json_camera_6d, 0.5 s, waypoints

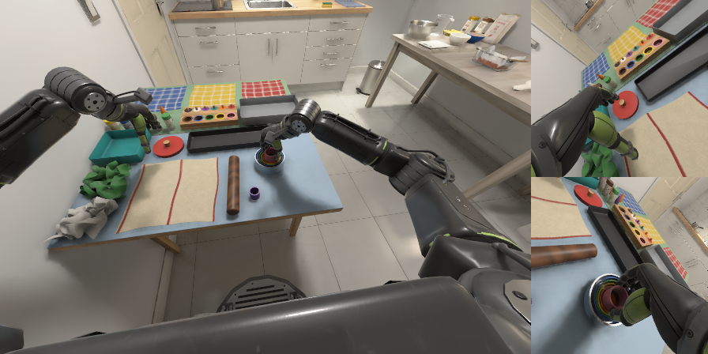R 19 -88 644, 0 61 79, -65 -60 46, 41, tips 15 18 125, 21 74 126, 4 73 126, -12 67 122, -27 69 109. L -357 -126 557, 0 62 79, 14 78 -61, 96, tips 15 12 123, 21 -106 124, 4 -106 125, -13 -107 122, -28 -104 102. Base. Camera 518, 0 -61 -79
{"right": {"position": [0.019, -0.088, 0.644], "rotation": [-0.756, 0.514, -0.404, -0.654, -0.598, 0.463], "gripper": 0.041, "thumb": [0.015, 0.018, 0.125], "index": [0.021, 0.074, 0.126], "middle": [0.004, 0.073, 0.126], "ring": [-0.012, 0.067, 0.122], "little": [-0.027, 0.069, 0.109]}, "left": {"position": [-0.357, -0.126, 0.557], "rotation": [0.990, -0.110, 0.083, 0.138, 0.780, -0.610], "gripper": 0.096, "thumb": [0.015, 0.012, 0.123], "index": [0.021, -0.106, 0.124], "middle": [0.004, -0.106, 0.125], "ring": [-0.013, -0.107, 0.122], "little": [-0.028, -0.104, 0.102]}, "base": [0.000, 0.000, 0.000]}

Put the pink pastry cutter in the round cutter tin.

{"right": {"position": [0.019, -0.082, 0.652], "rotation": [-0.756, 0.514, -0.404, -0.654, -0.598, 0.463], "gripper": 0.025, "thumb": [0.017, 0.028, 0.124], "index": [0.020, 0.067, 0.125], "middle": [0.004, 0.069, 0.125], "ring": [-0.012, 0.068, 0.122], "little": [-0.027, 0.069, 0.109]}, "left": {"position": [-0.356, -0.127, 0.557], "rotation": [0.990, -0.110, 0.087, 0.140, 0.784, -0.605], "gripper": 0.096, "thumb": [0.015, 0.012, 0.123], "index": [0.021, -0.106, 0.124], "middle": [0.004, -0.106, 0.125], "ring": [-0.013, -0.107, 0.122], "little": [-0.028, -0.104, 0.102]}, "base": [0.000, 0.001, 0.000]}
